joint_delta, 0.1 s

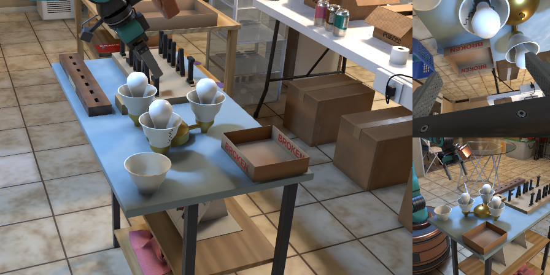R joints 2 -10 104 0 57 -1, 661 -16 272, 50 -1 -87, 2 100 -1, 110. Camera 261 -1155 726, 39 79 -47, 91 -42 5

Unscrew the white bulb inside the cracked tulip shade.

R490496515502452511500
